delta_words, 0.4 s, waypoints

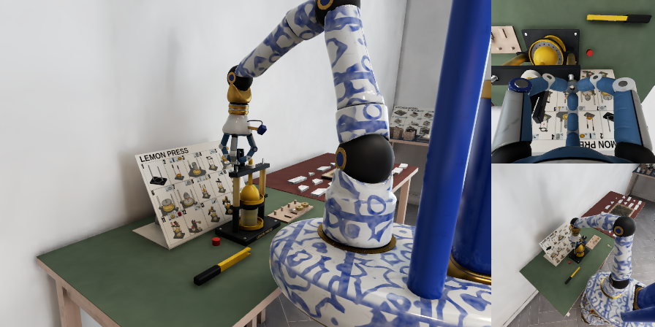R -25 244 975, -4 100 0, -93 -3 -37, 18, tips 0 -18 132, 15 7 133, -14 8 132. Base. Camera 493, 1 24 97, 100 -2 0

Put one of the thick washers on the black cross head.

R right 2 down 5 away 1 tipright 2 close 15t500503498i495498497m505498497 B500500500
